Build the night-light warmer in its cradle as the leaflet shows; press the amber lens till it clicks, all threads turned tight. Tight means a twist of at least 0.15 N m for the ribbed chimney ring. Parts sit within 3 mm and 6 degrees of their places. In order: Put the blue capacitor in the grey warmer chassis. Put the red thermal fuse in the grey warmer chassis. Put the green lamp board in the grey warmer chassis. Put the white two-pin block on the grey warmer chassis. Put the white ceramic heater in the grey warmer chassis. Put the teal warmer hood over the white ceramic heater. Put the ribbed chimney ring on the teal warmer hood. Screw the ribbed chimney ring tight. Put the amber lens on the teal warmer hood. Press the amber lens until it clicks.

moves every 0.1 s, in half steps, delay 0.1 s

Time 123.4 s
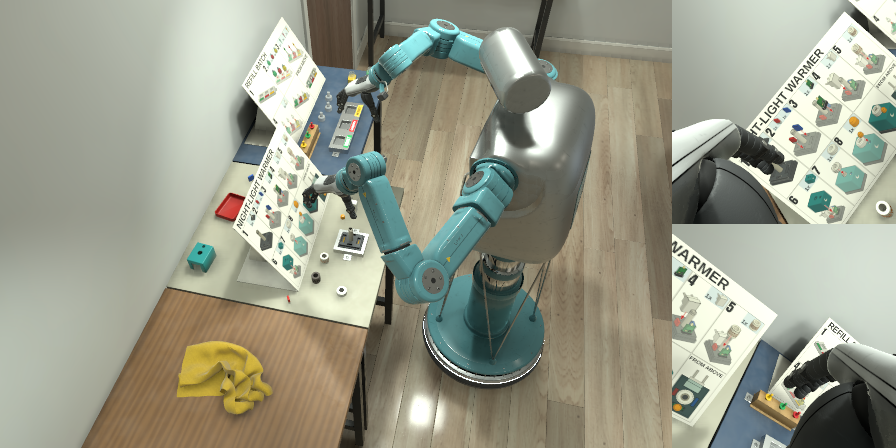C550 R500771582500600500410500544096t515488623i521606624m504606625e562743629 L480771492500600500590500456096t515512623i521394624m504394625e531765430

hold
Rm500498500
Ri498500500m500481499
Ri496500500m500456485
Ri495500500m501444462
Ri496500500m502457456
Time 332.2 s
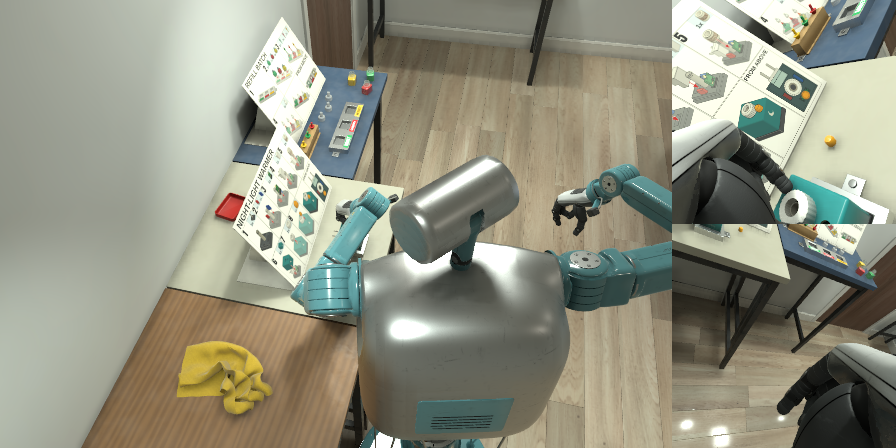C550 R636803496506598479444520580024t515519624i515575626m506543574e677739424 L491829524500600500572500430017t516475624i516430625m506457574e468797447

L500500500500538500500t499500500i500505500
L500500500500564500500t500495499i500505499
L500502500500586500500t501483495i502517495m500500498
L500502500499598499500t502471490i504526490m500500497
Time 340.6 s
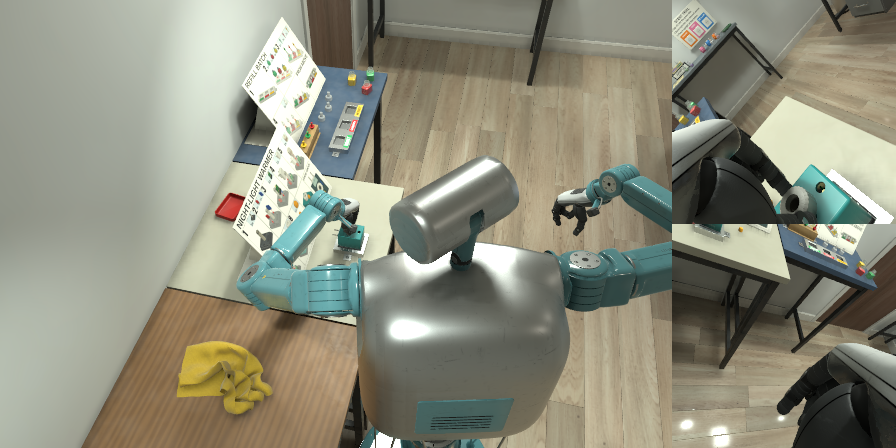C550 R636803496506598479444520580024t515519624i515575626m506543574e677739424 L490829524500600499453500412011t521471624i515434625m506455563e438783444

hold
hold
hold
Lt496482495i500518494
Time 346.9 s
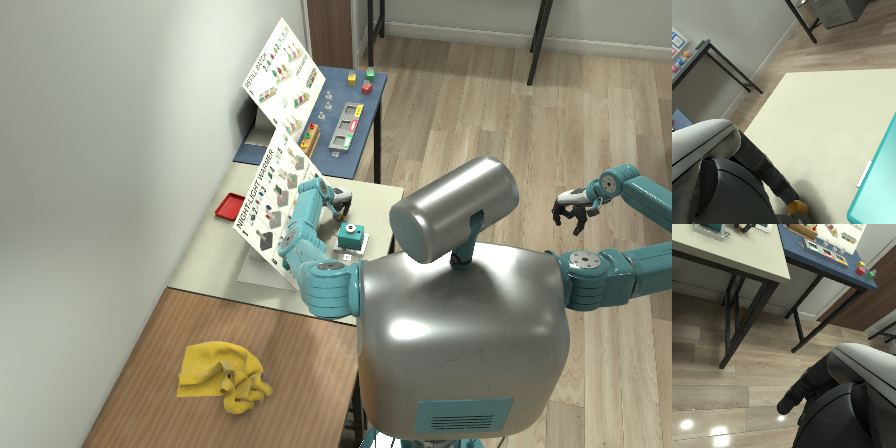C550 R636803496506598479444520580024t515519624i515575626m506543574e677739424 L484847551500600499439499421004t515468624i516444626m506456571e462778466

Lm500500497
hold
L500498500m500500497
L500480500
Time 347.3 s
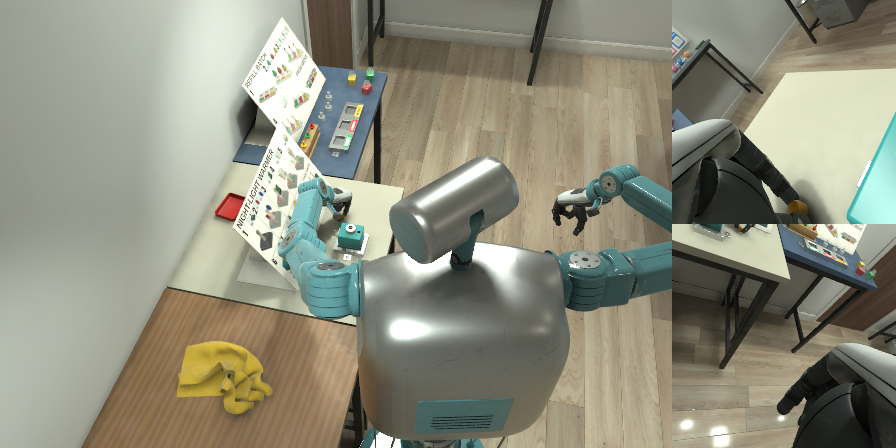C550 R636803496506598479444520580024t515519624i515575626m506543574e677739424 L484847551500600499439499421003t515468624i516443626m506456568e462778466

L501460499501498501500
L513436493501496501500m500500497
L525422480501494501500
L539422454501490501500
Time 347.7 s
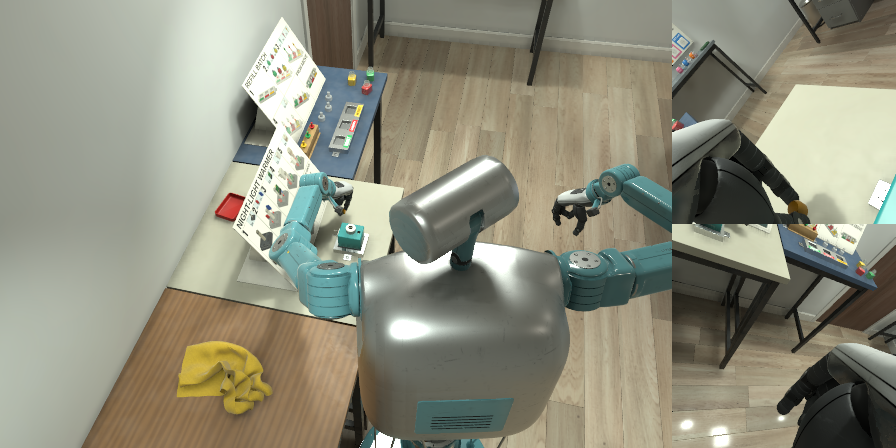C550 R636803496506598479444520580024t515519624i515575626m506543574e677739424 L485839550499600500440500420003t515468624i516443626m507456565e456778463

L547434429500488500500m500499498
L543450410499486499500
L533464403500484497500e451512447
L522484415500486497500
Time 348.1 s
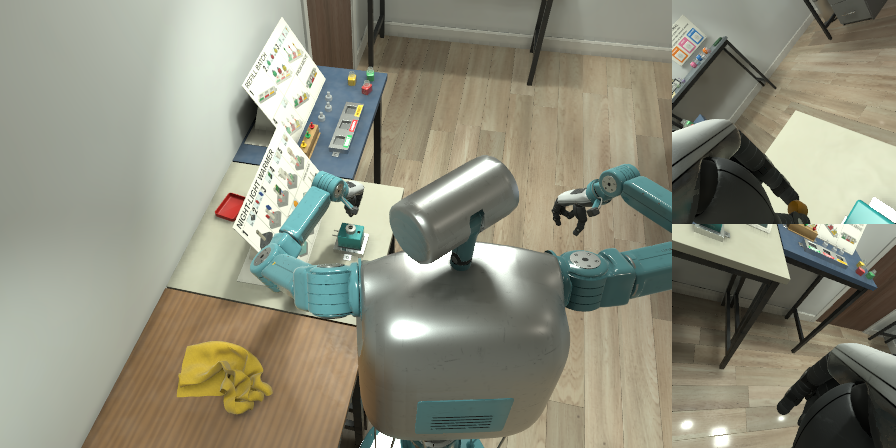C550 R636803496506598479444520580024t515519624i515575626m506543574e677739424 L494824534498600501448500415004t515468624i516443626m507455563e445781454

L512502433499488499500
L505518463497492497500
L503524486
L500522497
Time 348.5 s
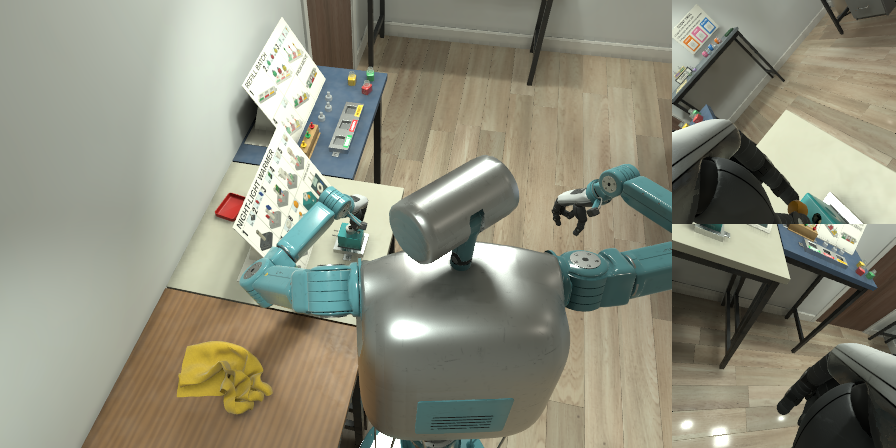C550 R636803496506598479444520580024t515519624i515575626m506543574e677739424 L497825523500600501455501411004t515468624i516443626m507455562e439783446

L500516500
L500510500
L500504500
hold
